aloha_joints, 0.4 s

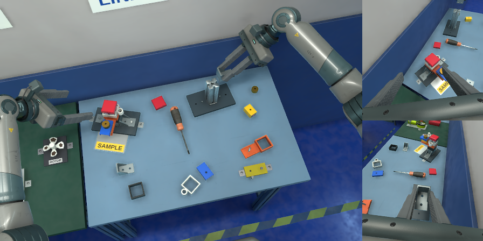R joints 64 18 -48 60 -90 85 -66, 744 -38 175, -7 68 -73, 99 11 0, 33. L joints 50 54 -31 72 -88 80 -52, 722 456 198, 37 -53 -77, -82 -57 0, 108. Torso joints 762. Base. Camera 154 213 1123, 43 -7 -90, -22 -98 -3
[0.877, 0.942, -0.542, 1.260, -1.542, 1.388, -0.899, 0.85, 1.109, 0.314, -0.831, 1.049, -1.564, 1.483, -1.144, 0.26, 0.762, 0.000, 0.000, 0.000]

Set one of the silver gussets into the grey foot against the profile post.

[0.877, 0.942, -0.542, 1.259, -1.542, 1.389, -0.900, 0.85, 1.060, 0.300, -0.847, 0.972, -1.579, 1.431, -1.246, 0.20, 0.762, 0.000, 0.000, 0.000]
